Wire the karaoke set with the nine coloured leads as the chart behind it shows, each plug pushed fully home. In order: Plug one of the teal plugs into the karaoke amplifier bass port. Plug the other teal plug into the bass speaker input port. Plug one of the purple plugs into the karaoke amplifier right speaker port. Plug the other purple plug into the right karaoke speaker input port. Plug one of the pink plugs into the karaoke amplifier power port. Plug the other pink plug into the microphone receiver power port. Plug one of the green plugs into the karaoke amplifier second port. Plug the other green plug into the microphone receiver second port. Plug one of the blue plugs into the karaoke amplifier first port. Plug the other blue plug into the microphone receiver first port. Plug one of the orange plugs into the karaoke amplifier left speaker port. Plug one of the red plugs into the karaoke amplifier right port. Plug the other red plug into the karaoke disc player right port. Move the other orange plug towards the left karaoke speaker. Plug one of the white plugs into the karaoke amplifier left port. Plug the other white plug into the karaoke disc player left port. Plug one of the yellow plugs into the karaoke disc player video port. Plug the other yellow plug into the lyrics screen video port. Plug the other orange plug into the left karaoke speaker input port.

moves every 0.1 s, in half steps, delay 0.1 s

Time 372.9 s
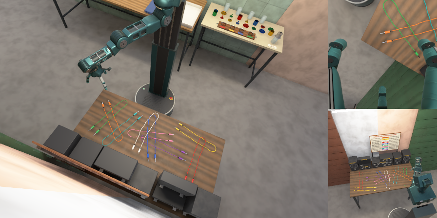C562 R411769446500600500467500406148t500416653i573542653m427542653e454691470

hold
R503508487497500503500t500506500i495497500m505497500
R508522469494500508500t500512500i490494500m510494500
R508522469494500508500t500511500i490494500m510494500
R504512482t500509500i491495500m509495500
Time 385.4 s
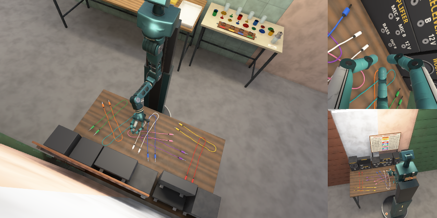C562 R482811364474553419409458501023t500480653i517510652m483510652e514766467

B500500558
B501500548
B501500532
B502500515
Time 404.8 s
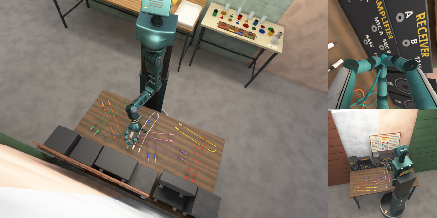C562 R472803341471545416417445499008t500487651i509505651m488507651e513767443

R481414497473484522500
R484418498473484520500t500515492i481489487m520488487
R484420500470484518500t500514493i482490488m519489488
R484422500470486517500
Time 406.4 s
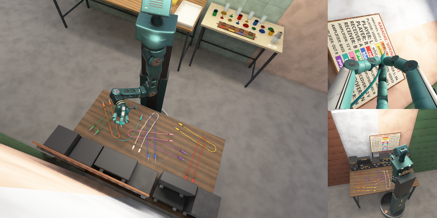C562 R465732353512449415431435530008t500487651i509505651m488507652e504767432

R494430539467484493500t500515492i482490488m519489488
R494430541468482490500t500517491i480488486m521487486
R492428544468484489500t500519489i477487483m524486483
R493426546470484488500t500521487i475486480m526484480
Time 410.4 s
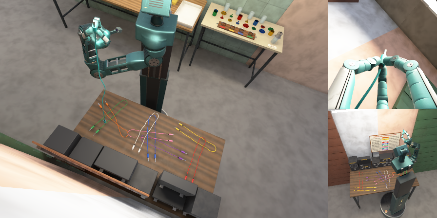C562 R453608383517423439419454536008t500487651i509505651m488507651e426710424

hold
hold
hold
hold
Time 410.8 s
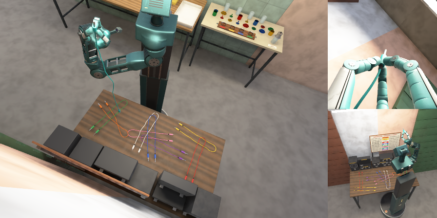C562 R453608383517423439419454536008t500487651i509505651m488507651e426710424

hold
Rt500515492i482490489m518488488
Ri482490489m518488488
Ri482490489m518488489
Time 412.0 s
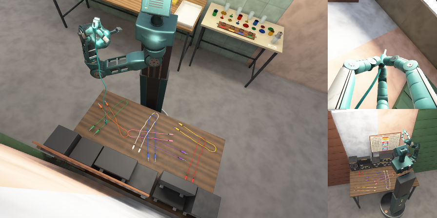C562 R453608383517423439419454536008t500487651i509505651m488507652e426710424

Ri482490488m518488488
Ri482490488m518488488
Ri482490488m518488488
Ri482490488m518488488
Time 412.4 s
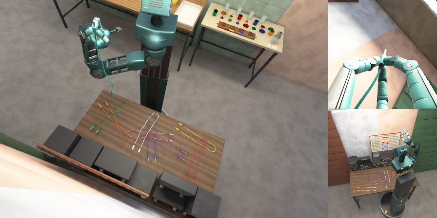C562 R453608383517423439419454536008t500487651i509505651m488507652e426710424

Ri482490488m518488488
Ri482490488m518488488
R500504500i482490488m518488488
R500518500i482490488m518488488e500518500
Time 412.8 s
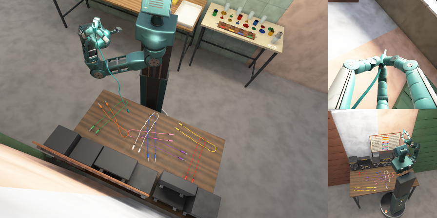C562 R453608383517423439419454536008t500487651i509505651m488507652e426710424

R502536500i482490488m518488488e500536500
R500548500i482490488m518488488e500548500
R500550500i482490488m518488488e502550502
R500546500i482490488m518488488e502546500
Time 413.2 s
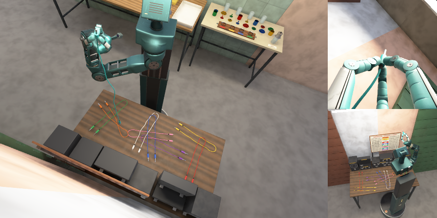C562 R453616383517423439419454536008t500487651i509505651m488507652e427718424

R502538500i482490488m518488488e500538500
R502528500i482490488m518488488e496526499
Ri482490488m518488488
Ri482490488m518488488
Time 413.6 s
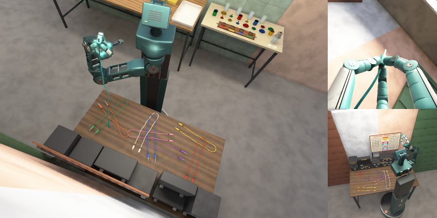C562 R453624383517423439419454536008t500487651i509505651m488507652e427726424

Ri482490488m518488488
Ri482490488m518488488
Ri482490488m518488488
Ri482490488m518488488
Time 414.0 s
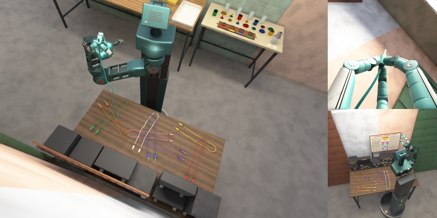C562 R453624383517423439419454536008t500487651i509505651m488507652e426726424

Ri482490488m518488488
Ri482490488m518488488
R494502503500502500500i482490488m518488488
R475508512504506497500i482490488m518488488
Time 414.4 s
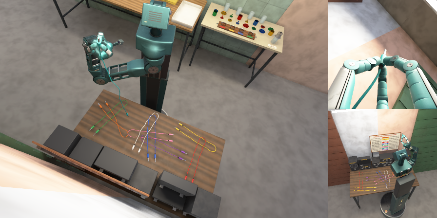C562 R453624383517423439419454536008t500487651i509505651m488507652e426726424

R455514521505512495500i482490488m518488488
R436520532507518493500i482490488m518488488
R423524538509522491500t499515492i482490488m517488488
R421526538508524489500t499515492i482490488m517488488
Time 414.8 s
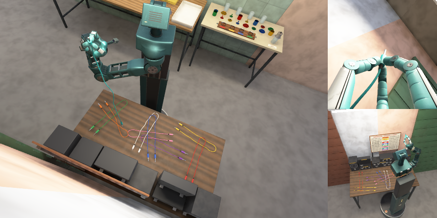C562 R439628389506425434421456543008t500487651i509505651m488507652e427729435

R420526536506526487500t499515492i482490488m517487489
R420528534504526485500t499515492i482490488m517488489
R422530532502524486500t499515492i482490488m517488489
R422530534498524486500t499515492i482490488m517487489
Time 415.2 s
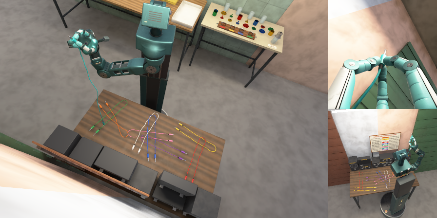C562 R421634397486428432426462556008t500487651i509505651m488507652e430734444

R422532534496526486500t499515492i482490488m517487489
R422536534494524487500t499515492i482490488m517487489
R426540531492522489500t499515492i482490488m517487488
R435550528493520491500t499515492i482490488m517487488
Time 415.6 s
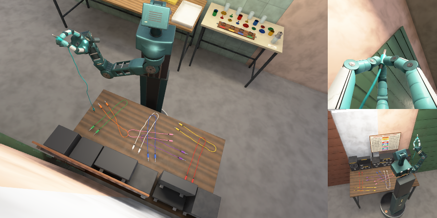C562 R406641403469428438433470568008t500487651i509505651m488507652e433739447

R456558519495516495500t499515492i482490488m517487488
R506558501500504498500t499515492i482490488m517487489
R553554486505494503500t499515492i482490488m517487489
R575550477507490507500t499515492i482490488m517487489
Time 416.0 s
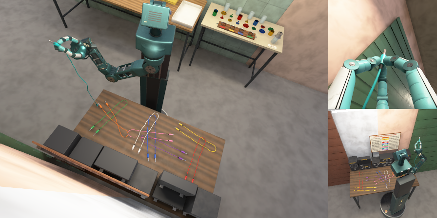C562 R401653406463427442438473573008t500487651i509505651m488507652e439748446

R577548477507490507500t499516491i480490486m519486487
R575550477505490507500t499518490i478488484m521485485
R571554477503488508500t499520488i476487482m524484482
R566562478500484502500t499521487i475486480m525483481
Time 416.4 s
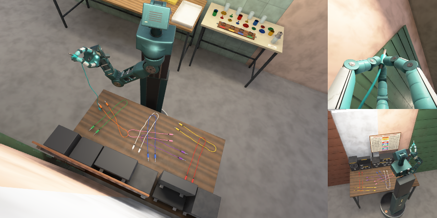C562 R418664401471428437434467568008t500487651i509505651m488507652e448759444

R558570479497480494500t499521487m525483481
R554576482495478491500t499521487i475486481m525483481
R552576482494476489500t499521487i475486481m525483481
R552576482493476491500t499521487i475486481m525483481
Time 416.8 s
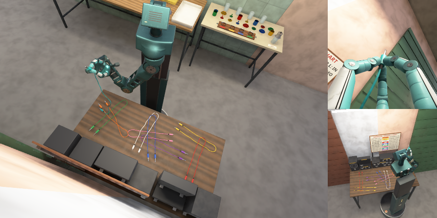C562 R430680397477427435424472558008t500488651i509505651m488507652e463771440

R550576483493476491500t499521487i475486481m525483481
R550576483491476491500t499521487i475487481m525483481
R550576483491476493500t499521487i475487481m525483481
R550578483493480493500t499521487i475487481m525483481
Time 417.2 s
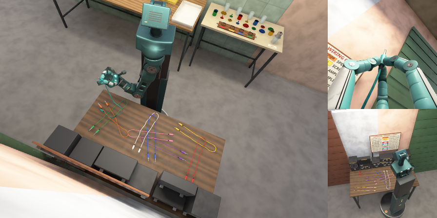C562 R443699392484424437412482544008t500488651i509505651m488507652e488781434

R550578483497486492500t499521487i475487481m525483481
R548578483501492492500t499521487i475487481m525483481
R546580481505496491500t499521487i475487481m525483481
R546580481507498491500t499521487i475487481m525483481
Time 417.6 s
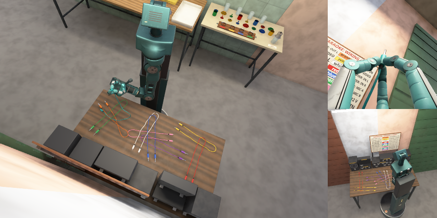C562 R452714389484424437408488538008t500488651i509505651m488507652e503783433

R546580481507500491500t499521487i475487481m525483481
R546580481507500491500t499521487i475487481m525483481
R543580479509500491500t499521487i475487481m525483481
R543578479509500491500t499521487i475487481m525483481
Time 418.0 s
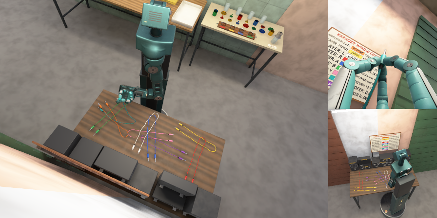C562 R462731385479428434407493537008t500488651i509505651m488507652e522782434

R544580481507498491500t499521487i475487481m525483481
R544580481507498491500t499521487i475487481m525483481
R544578481507500491500t499521487i475487481m525483481
R542572484507500491500t499521487i475487481m525483481
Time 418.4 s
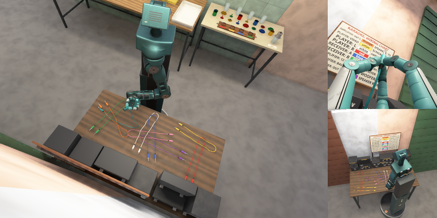C562 R472749381474433431407498537008t500488651i509505651m488507652e534779437

R534570483507500493500t499521487i475487481m525483481
R513578476511500494500t499521487i475487481m525483480
R495588468518500495500t499519489i477488484m522484483
R486590460526502496500t499521487i475487481m525483481
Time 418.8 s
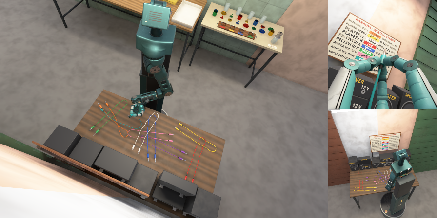C562 R477768375470440425407500537008t500488651i509505651m488507651e536777441

R485586450530504498500t499521487i475487481m525483481
R486584445534504497500t499521487i475487481m525483481
R490580445536504497500t499521487i475487481m525483481
R494578444538504498500t499521487i475487481m525482481
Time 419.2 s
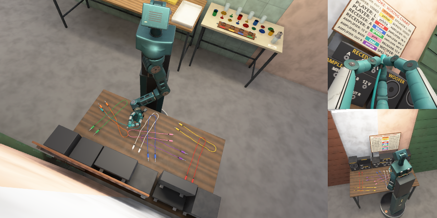C562 R474785365467457416408494539008t500488651i509505651m488507651e532779443

R496576446538504500500t499521487i475487481m525482481
R501574449538504500500t499521487i475487481m525482481
R503572453538504500500t499521487i475487481m525482481
R507570454537504503500t499521487i475487481m525482481
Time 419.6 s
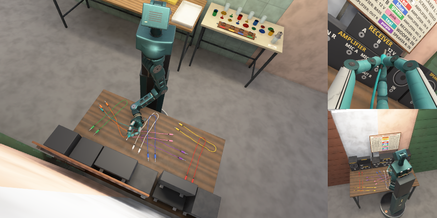C562 R474805352464484408410481538008t500488651i509505651m488507651e525780447

R510568458537504505500t499521487i475487481m525482480
R513568462537504507500t499521487i475487481m525482480
R513570462537504507500t499521487i475487481m525482480
R515570461536504509500t499521487i475487481m525482480
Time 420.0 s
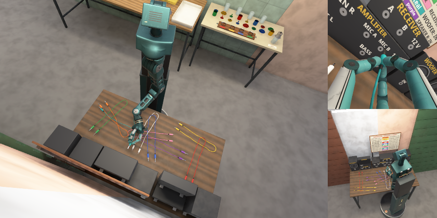C562 R476820343461507408412466534008t500488651i509505651m488507651e519781449

R515568461534504509500t499521487i475487481m525482480
R508560460529504508500t499521487i475487481m525482480
R502548459523504507500t499521487i475487481m525482480
R498532462515502504500t499521487i475487481m525482480
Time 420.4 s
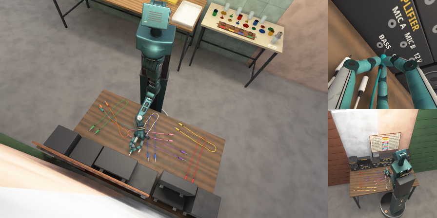C562 R478834335457523413416454529008t500488651i509505651m488507651e511782444

R493518469508500501500t499521487i475487481m525482480
R495508482t499518489i478489485m521484484
R499502494502500500500t499515492i483492489m517486488
Rt499515492i483492489m517486488
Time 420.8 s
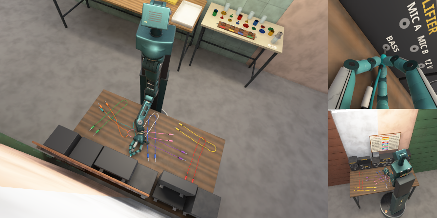C562 R477836330457526414417452527008t500488651i509505651m488507651e509783440

Rt499515492i482492489m517486488
R500498500t499515492i482491489m517486488
R497498496t499515492i482491489m517486488
R497496492t499515492i482491489m517486488
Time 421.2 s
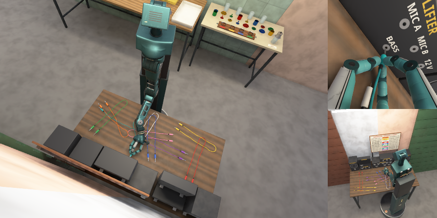C562 R477836330457526414417452527008t500487651i509505651m488507652e509783439

R499496490t499515492i482491489m517486488
R499498492t499515492i482491489m517486488
R497500492t499515492i482491489m517486488
R497500490t499515492i482491489m517486488
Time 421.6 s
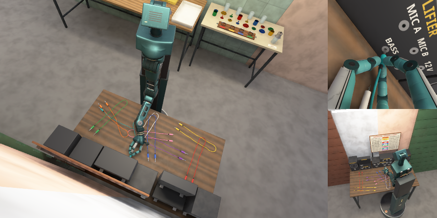C562 R477836328457526414417452527008t500487651i509505651m488507652e509783438

Rt499515492i482491489m517486488
Rt499515492i482491489m517486488
Rt499515492i482491489m517486488
Rt499515491i482491488m517486488
R498500500t499515491i482491488m517486488
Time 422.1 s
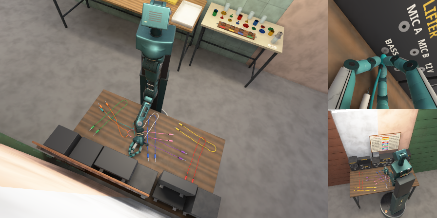C562 R476836327457526414417452527008t500487651i509505651m488507652e508783437

R497502496t499515492i482491489m517486488
R497502492t499515492i482491489m517486488
R497500490t499515492i482491489m517486488
R495498491t499515492i482491489m517486488
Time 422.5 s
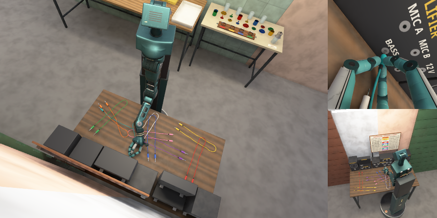C562 R476836326457526414417452527008t500487651i509505651m488507652e508783436

R495500491t499515492i482491489m517486488
R494500489t499516491i481491487m518485487
R494500487t499518489i478489485m521484484
R494500485t499520488i476488483m524483482
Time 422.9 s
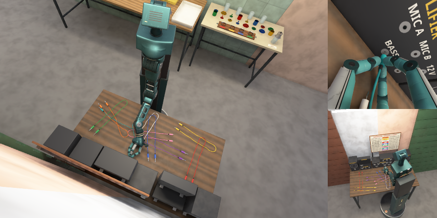C562 R475836325457526414417452527008t500487651i509505651m488507652e507783434

R494500487t499521487i475487481m525482480
R494498489t499521487i475487481m525482480
R494498489t499521487i475487482m525482480
Rt500520488i475486481
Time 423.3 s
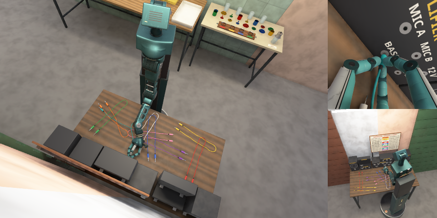C562 R475836324457526414416452527008t500488651i509505651m488507651e507783433

hold
hold
hold
R494498489
R492498485
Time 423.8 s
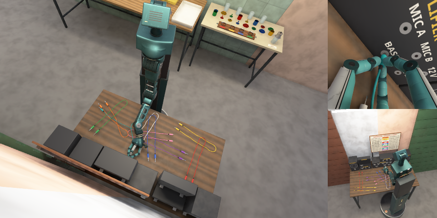C562 R475836324457526414416452527008t500488651i509505651m488507651e507783433

R491498481
R489498479
R489498477
R488500473
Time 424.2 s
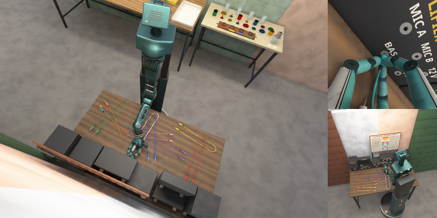C562 R474836323457526414416452527007t500488651i509505650m488507651e506783432

R490500475
R491498479
hold
hold
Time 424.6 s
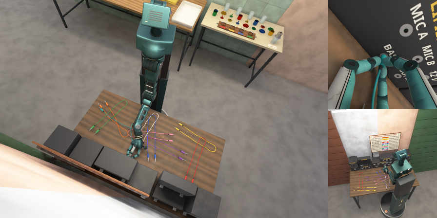C562 R474836321457526414416452527007t500488651i509505650m488507651e505783430

R497498492t500518490i478487484m524486483
R500498502t500508496i490494493m513493492
R500500502t500496500i504502500m499501499
R500498502t500492501i509505502m494504501
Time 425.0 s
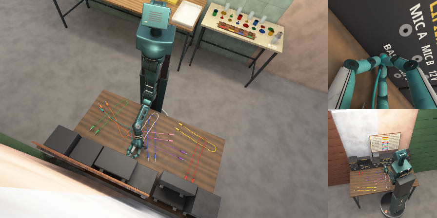C562 R474836321457526414417452527009t500487651i510506651m488507651e506783431

R503490508t500492501i509505502m493504501
R507478517i507504502
R512466529t500499501i503502501m498501501
R512458539500502500500t500499500i499500500
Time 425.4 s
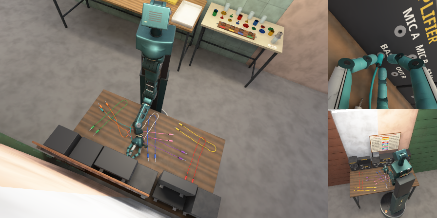C562 R475833324457526414417452527026t500479652i518511652m481511652e507783434

R487458550502512500500t500504499i494497498m505497498
R458466559504522497500t500501500i499500500m501499500
R437478556505530495500t500504499i496498498m505497498
R427490551505534495500t500499501i502501501m499501501
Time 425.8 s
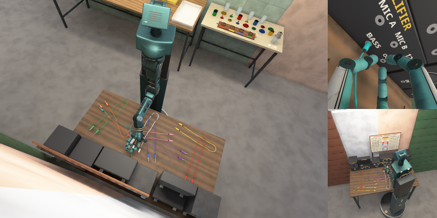C562 R469825335448529420419453535021t500481652i516509652m484509652e512782444

R422496546505536495500
R424498547505536495500
R428500549505536495500
R431502553505536495500
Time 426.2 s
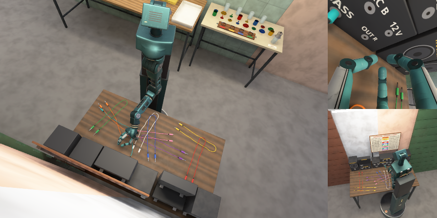C562 R453824346431535437429454553023t500480653i517510653m483510653e515782446

R433504554505536495500
R435504556505536493500
R440504557505536493500
R442504559505536493500
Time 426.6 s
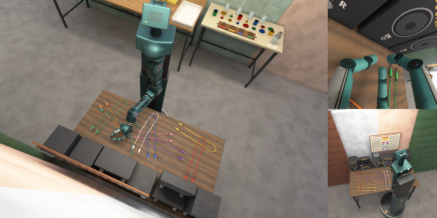C562 R438825359419540458442455568023t500480653i517510653m483510653e516782445

R448506560503534493500
R453506564503534492500
R455506565503536492500
R459508565501536494500
